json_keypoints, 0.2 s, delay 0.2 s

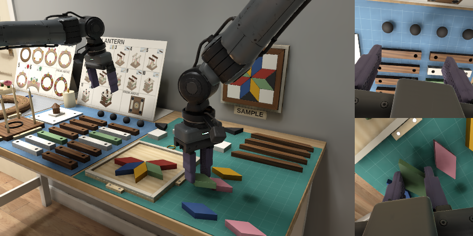R 87 -323 858, 0 0 -100, 89 -45 1, 32. L 326 186 940, 16 -2 -99, -11 -99 0, 94. Base. Camera -453 -603 1219, 80 49 -35, 52 -85 -1
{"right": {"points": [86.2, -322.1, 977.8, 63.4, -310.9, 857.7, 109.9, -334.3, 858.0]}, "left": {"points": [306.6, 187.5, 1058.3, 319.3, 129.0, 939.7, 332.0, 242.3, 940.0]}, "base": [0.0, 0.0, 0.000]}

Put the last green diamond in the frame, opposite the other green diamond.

{"right": {"points": [113.7, -221.6, 992.6, 96.4, -209.3, 872.6, 130.5, -233.8, 872.5]}, "left": {"points": [306.6, 188.0, 1058.4, 319.4, 129.5, 939.8, 332.1, 242.8, 940.1]}}
